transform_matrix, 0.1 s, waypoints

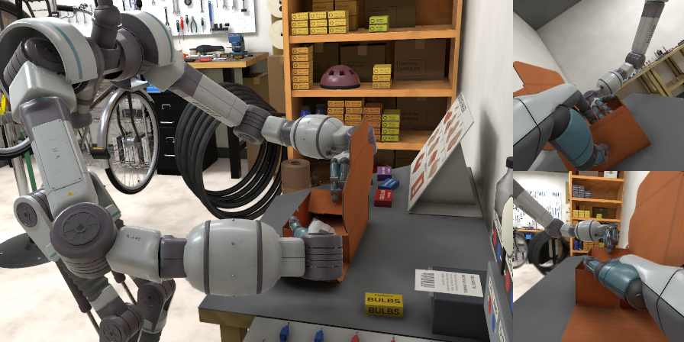R 670 -115 0, -47 41 -78, 21 91 35, 17, tips 89 108 107, 41 141 146, 8 150 154. L 701 120 61, 0 -63 -78, 1 78 -63, 18, tips 22 -32 152, 23 -85 154, 9 -54 87. Base. Camera 993 -1142 591, -36 87 -32, 93 37 -6
right matrix: -0.857 0.209 -0.470 0.670 0.000 0.914 0.406 -0.115 0.515 0.348 -0.784 0.000; gripper: 0.017; thumb: 0.089 0.108 0.107; index: 0.041 0.141 0.146; middle: 0.008 0.150 0.154
left matrix: -1.000 0.009 -0.004 0.701 0.010 0.778 -0.629 0.120 -0.003 -0.629 -0.778 0.061; gripper: 0.018; thumb: 0.022 -0.032 0.152; index: 0.023 -0.085 0.154; middle: 0.009 -0.054 0.087
base: 0.000 0.000 0.000

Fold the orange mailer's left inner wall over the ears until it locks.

right matrix: -0.834 0.222 -0.505 0.667 0.000 0.916 0.402 -0.115 0.552 0.335 -0.764 -0.014; gripper: 0.019; thumb: 0.088 0.105 0.110; index: 0.042 0.141 0.145; middle: 0.007 0.150 0.154
left matrix: -1.000 0.008 -0.006 0.703 0.010 0.783 -0.622 0.117 0.000 -0.622 -0.783 0.050; gripper: 0.015; thumb: 0.023 -0.033 0.152; index: 0.023 -0.081 0.153
